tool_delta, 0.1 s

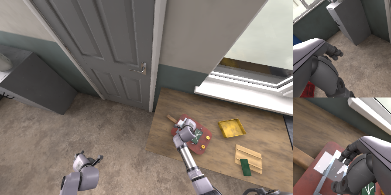R 302 889 202, 1 100 2, 63 -2 78, 48, tips 15 15 124, 23 78 125, 5 78 125, -12 42 59, -28 39 53. L -348 774 -18, -5 99 12, 92 9 -39, 96, tips 15 12 123, 26 -105 124, 5 -106 125, -16 -106 122, -40 -102 103. Base. Head -15 63. Camera 952, 0 89 45, 100 0 0

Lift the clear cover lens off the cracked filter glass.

R501500511500500499485t500505499i500498500m500498499r500500500l500500500 L500500500 B500500500
